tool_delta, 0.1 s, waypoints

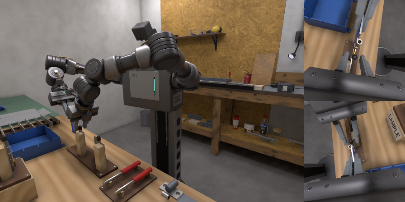R -372 247 743, 43 80 -42, -69 0 -73, 2. L -316 283 696, -38 85 37, 70 0 72, 31. Base. Camera 406, -1 25 97, 100 3 0

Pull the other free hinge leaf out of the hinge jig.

R500500501500500500498 L500500499501500501501 B500500500
